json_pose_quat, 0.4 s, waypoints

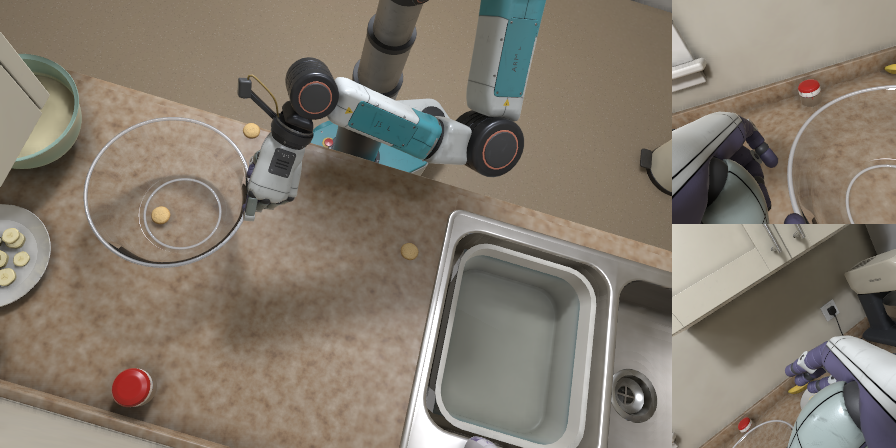R 558 -90 397, -1 95 -32, 100 2 4, 93, tips 15 -10 122, 21 103 119, 4 105 123, -13 105 119, -28 101 98. L 522 299 168, 31 -22 -93, -57 -82 0, 25, tips 16 -17 106, 16 -79 105, 7 -36 86, -8 -31 79, -18 -32 70. Camera 619 607 950, -24 -23 -94, -87 49 11
{"right": {"position": [0.558, -0.090, 0.397], "rotation": [0.404, -0.561, -0.588, -0.420], "gripper": 0.093, "thumb": [0.015, -0.010, 0.122], "index": [0.021, 0.103, 0.119], "middle": [0.004, 0.105, 0.123], "ring": [-0.013, 0.105, 0.119], "little": [-0.028, 0.101, 0.098]}, "left": {"position": [0.522, 0.299, 0.168], "rotation": [0.057, 0.936, -0.295, 0.185], "gripper": 0.025, "thumb": [0.016, -0.017, 0.106], "index": [0.016, -0.079, 0.105], "middle": [0.007, -0.036, 0.086], "ring": [-0.008, -0.031, 0.079], "little": [-0.018, -0.032, 0.070]}}

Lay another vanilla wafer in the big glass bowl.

{"left": {"position": [0.404, 0.377, 0.155], "rotation": [0.018, 0.971, -0.077, 0.227], "thumb": [0.016, -0.017, 0.107], "middle": [0.007, -0.036, 0.087], "ring": [-0.008, -0.031, 0.078], "little": [-0.017, -0.032, 0.070]}}
